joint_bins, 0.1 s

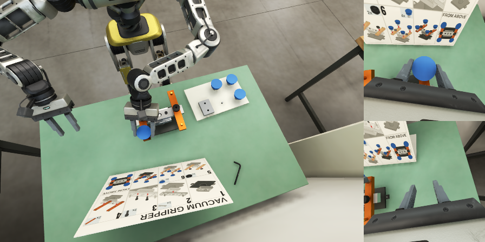R joints 62 72 -56 118 -117 73 42, 491 -318 187, 58 2 -82, 4 -100 0, 43. L joints 77 6 -79 80 -133 74 54, 567 -73 147, 56 -21 -80, -34 -94 1, 55. Torso joints 415. Base. Camera 758 -6 762, -30 13 -94, 30 95 4

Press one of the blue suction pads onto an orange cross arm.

128 128 128 128 128 128 128 101 128 128 128 128 128 128 128 157 128 128 128 128
